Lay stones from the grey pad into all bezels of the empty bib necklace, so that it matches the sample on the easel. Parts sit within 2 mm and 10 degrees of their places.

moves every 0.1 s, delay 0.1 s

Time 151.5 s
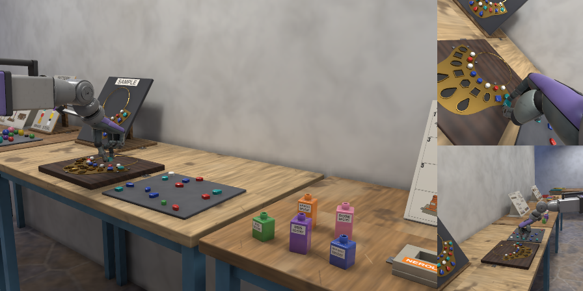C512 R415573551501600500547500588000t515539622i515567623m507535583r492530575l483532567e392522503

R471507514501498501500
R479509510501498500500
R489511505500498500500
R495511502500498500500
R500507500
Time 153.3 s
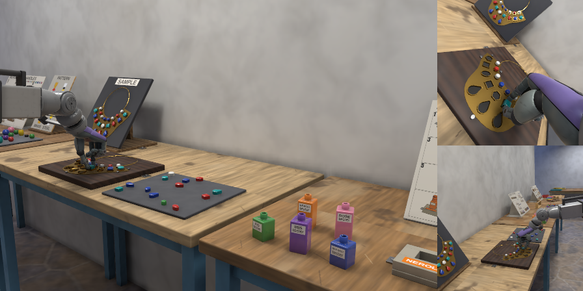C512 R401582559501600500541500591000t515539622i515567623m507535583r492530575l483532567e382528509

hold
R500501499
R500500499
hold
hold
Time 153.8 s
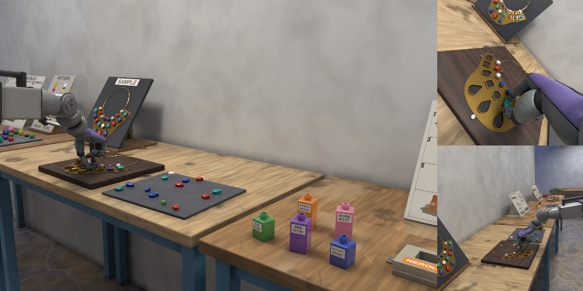C512 R401582559501600500541500591000t515539622i515567623m507535583r492530575l483532567e382529509

Rt500499499i500501500r500500498
hold
hold
Rt500497501i500501500
Rl501500500
Rt500497501
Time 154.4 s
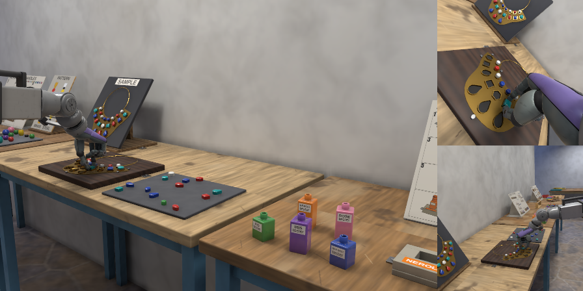C512 R401582559501600500541500591000t516538621i515568623m507535582r492531574l483532567e382529509

Ri500501500
Rt500497501
hold
Ri500501500
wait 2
R500494499t499488501i500497500m499501503r500501503l500501502
R501487499t499484500i500499500
R508481498t499484500m500502504l500501502
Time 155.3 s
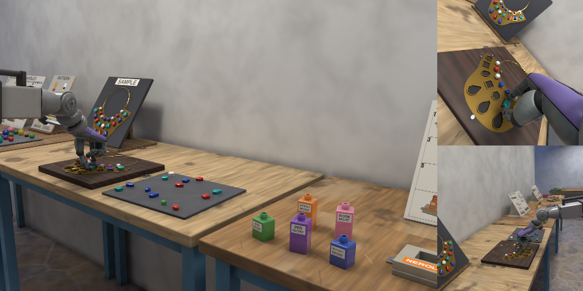C512 R401582559501600500541500591001t516536622i515570623m507535583r492531575l483532567e382528509

R516480498t500495500m500501502r500500502l500500502
R529484497500501501500t500501500
R539489497500503501500t500503500l500500502
R550492496501506500500
R555495496501508499500t500501500
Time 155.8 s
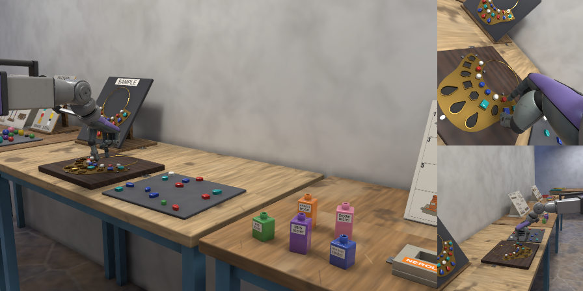C512 R414574558500600500544500590013t515525622i515569623m506536586r492531578l482532570e391522509

R558497495500508499500t500501500
R558498496500508500500
R558500496500509500500
R556501496500509499500
R552502495500508499500
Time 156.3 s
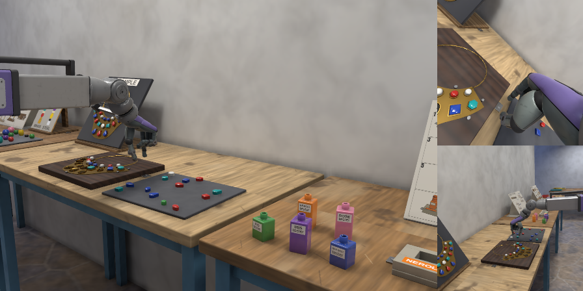C512 R443573556499600500556500583012t515526622i515569623m506536586r492531579l482532570e414521510

R546503496500508499500
R537507497500509499500
R527511498500509499500
R515514498500507499500
R505513498500505499500
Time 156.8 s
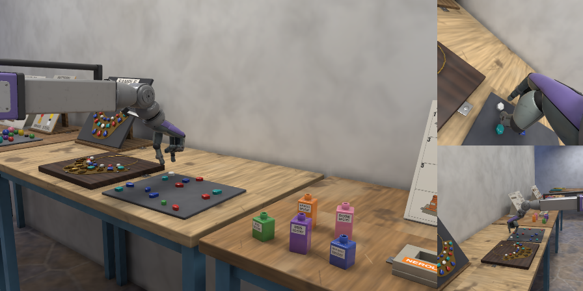C512 R462576555500600500567500574012t515526622i515569623m506536586r492531579l482532570e430524512

R500508499
hold
hold
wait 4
R500503501
R500508504500499500500
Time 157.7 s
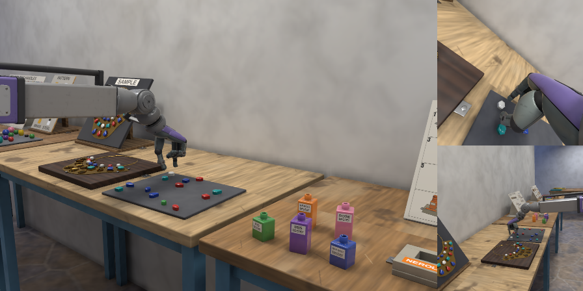C512 R463580554501600500570500571012t515526622i515569623m506536586r492531579l482532570e430528513

R500511504
R500510502
R500508501
R500505500
R500502499
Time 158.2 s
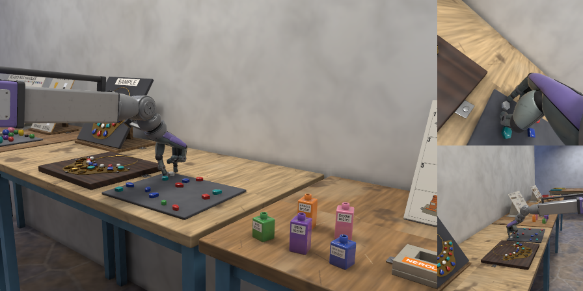C512 R463585556501600499569500572012t515526622i515569623m506536586r492531579l482532570e430532514

hold
hold
Rt500503500i500495499
Rt500504500i501493499
Rt500504500i501495499
Rt500504500i500500501
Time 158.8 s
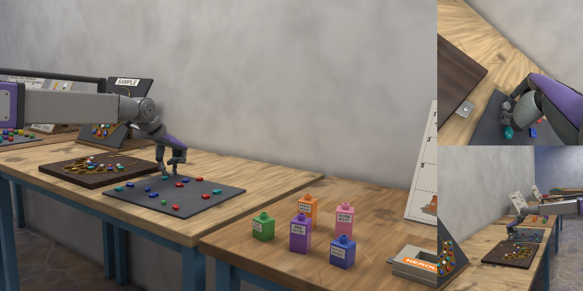C512 R463586556501600500569500572006t515528622i516564622m506536586r492531579l482532570e430533514

Rt500504500
Rt500504500
Rt500504500i500498500
Rt500505500i500496499
Ri501495499
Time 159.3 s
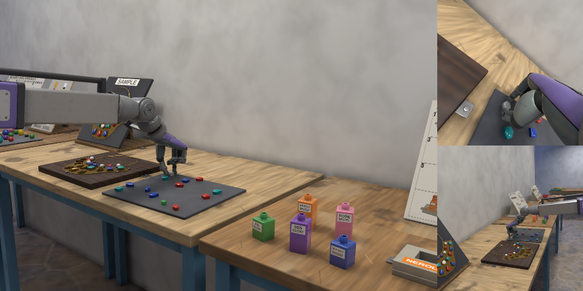C512 R463586556501600500569500572002t515533622i516565623m506536586r492531579l482532570e430533514

Rt500502499i500498500m500500499r500500498
Rm500499498r500499497l500500498
Rm500499497r500499496l501500498
Ri500497500m500499497r500499496l501500498
hold
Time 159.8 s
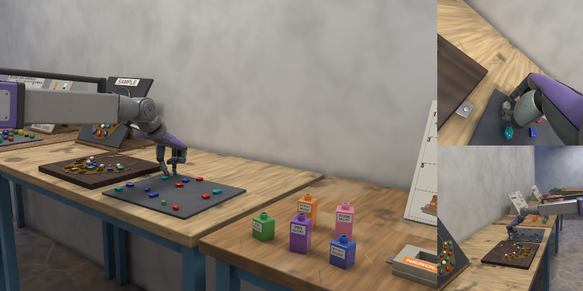C512 R463586556501600500569500572001t515533622i516563622m506535584r492531575l482532568e430533514

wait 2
R500498499
R500493499
R499487499t500504499m500499499l501500500
R497480499
R493476500
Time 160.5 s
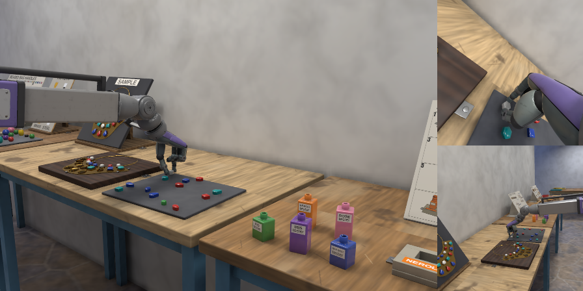C512 R463584556501600499569500572001t515533622i516563622m506535582r492530575l483532567e430531514

R482476501
R469480503
R457486504501499500500
R449492504
R444495504500498501500
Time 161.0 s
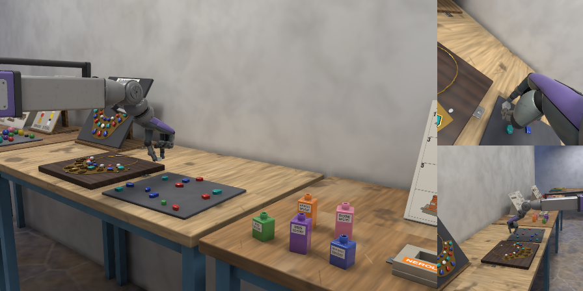C512 R452574558501600500569499572000t515534622i516563622m506534582r492530575l483532567e420522514

R443496505
R444498505500498500500
R444500505
R444501505
R446502505500499501500
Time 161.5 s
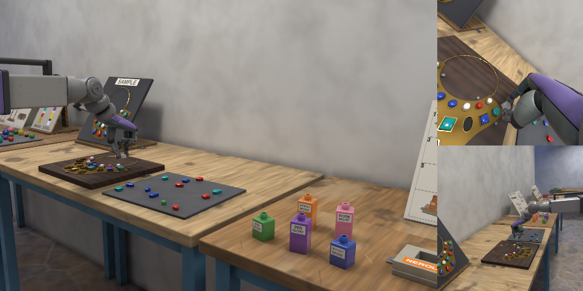C512 R423573560501600500567499574000t515534622i516563622m506534582r492530575l483532567e395522515

R451502504500498501500
R456503503
R465505502
R473509502500499501500
R485511501500498501500
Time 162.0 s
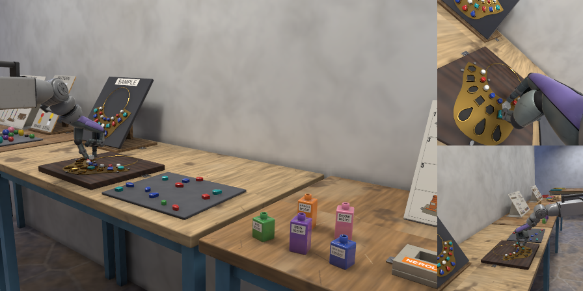C512 R399575563501600500566499575000t515534622i516563622m506534582r492530575l483532567e375523515

R494511500
R500507499
hold
R501500499500500500500
R500499499
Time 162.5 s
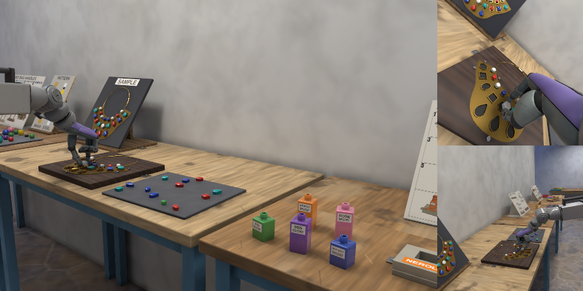C512 R395579563500600500565500576000t515534622i516563622m506534582r492530575l483532567e372527516

hold
hold
Rt501503499
hold
hold
hold
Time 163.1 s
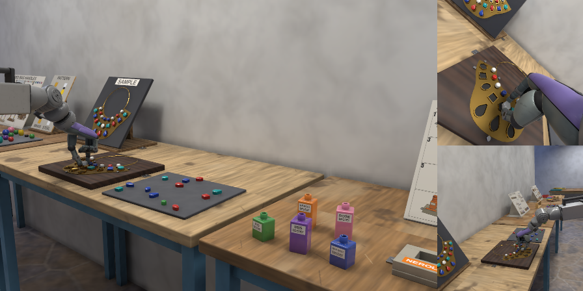C512 R395579563500600500565500576000t515534622i516563622m506534582r492530575l483532567e372527516

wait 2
R500501500
R500503500500499500500
R500503500
R500503500
R500503500
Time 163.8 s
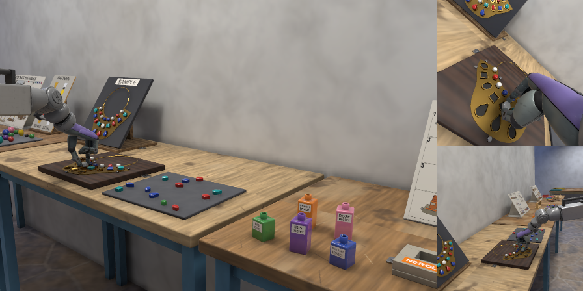C512 R395581564500600500564500577000t515534622i516563622m506534582r492530575l483532567e372528516

R500503499
R500502499
R500501499
hold
hold
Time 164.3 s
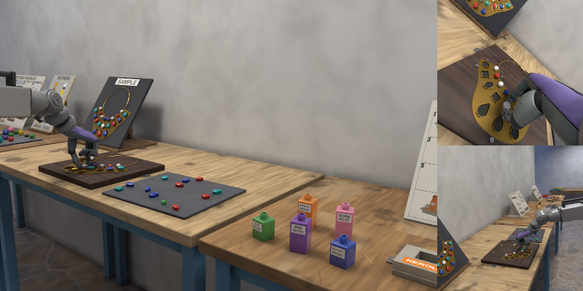C512 R394582564500600500564500577000t515534622i516563622m506534582r492530575l483532567e372529516

Rt500498500i500501500
hold
hold
Rt500497500i500501500
Rr500500498
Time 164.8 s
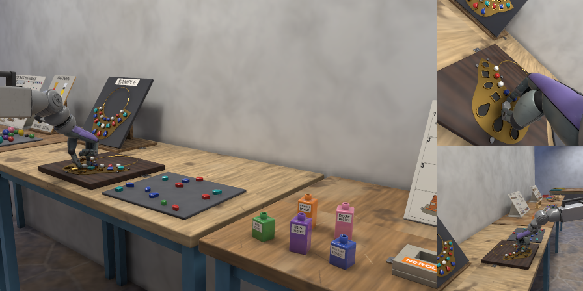C512 R394582564500600500564500577001t515533621i516564623m506534582r492530575l483532567e372529516

Rt500497501
Rt500496501i500501500
hold
hold
Rt500497500
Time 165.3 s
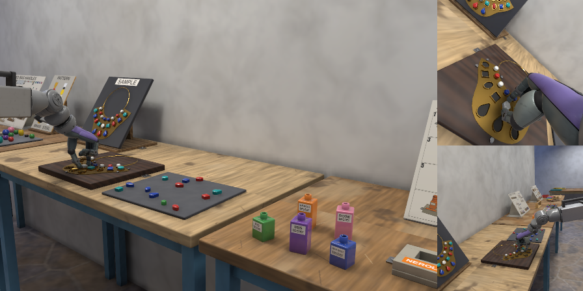C512 R394582564500600500564500577002t516532621i515566623m506534582r492531574l483532567e372529516

Ri500501500
hold
Rt500496500
Rt500497501
Rt500497501
Rt500498501
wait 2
R500494499t499494502i500502500m500502505r499501503l500501502
R501488498t499493502
R505482493l500501502
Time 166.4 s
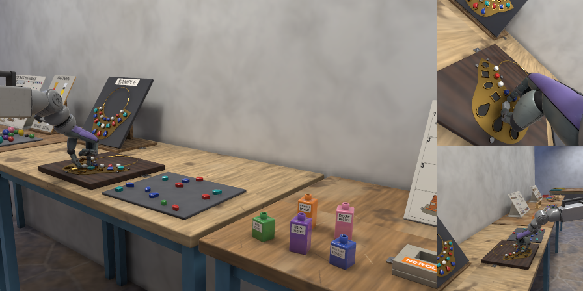C512 R394582564500600500564500577005t516530621i515567623m506535583r492531575l483532567e372529516

R510480487t500499500r500500502l500500502
R517483478r500500501
R523488470500499500500
R530492462l500500501
R534494457500499500500l500500501
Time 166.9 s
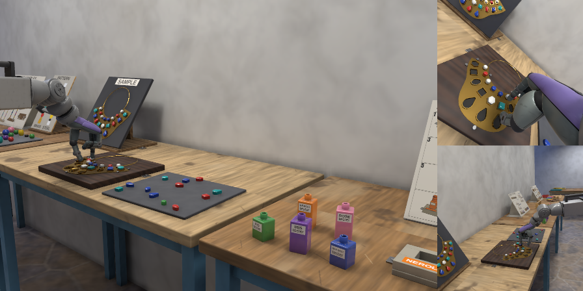C512 R401574556500600500564500577011t515526622i516568623m506536587r491531578l482532570e377522509

R535497455500499500500
R535499454500499500500
R535501454500499500500
R535502455
R532502459499499500500
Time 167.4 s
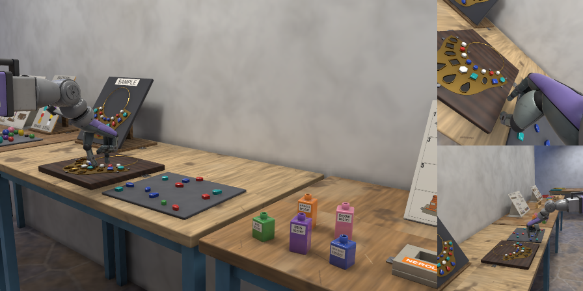C512 R418573534500600501562500578011t515526622i516568623m506536587r491532578l482532570e390521488

R528503464499498499500
R522507472
R517512479500499500500
R509514488
R503513495
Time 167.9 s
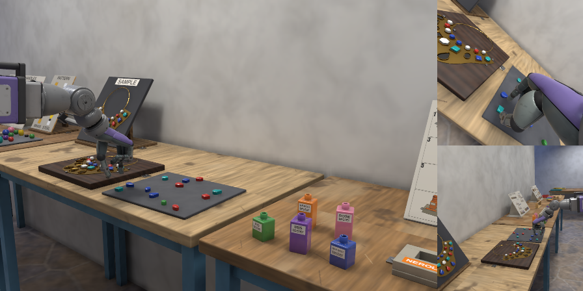C512 R431576517500600500560500580011t515526622i516568623m506536587r491532578l482532570e401524474

R500508499
hold
hold
hold
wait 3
R500504502
